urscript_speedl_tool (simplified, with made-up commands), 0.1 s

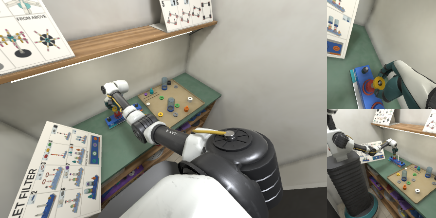R -347 590 499, 0 100 0, -98 0 21, 33, tips 14 22 125, 24 70 125, 6 70 126, -10 42 59, -21 41 53. Base. Head -38 50. Camera 720, 0 77 64, 100 0 0

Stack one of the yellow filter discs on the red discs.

speedl(in_tool([0.002, 0.000, 0.072, 0.00, 0.00, 0.00]), a=5)
rq_move(206)
set_thumb([0.022, -0.001, 0.000])
set_index([0.000, 0.000, 0.000])
set_middle([0.000, 0.000, 0.000])
set_ring([0.000, 0.000, 0.000])
set_little([0.000, 0.000, 0.000])
set_base([0.000, 0.000, 0.00])
set_head([0.00, 0.00])
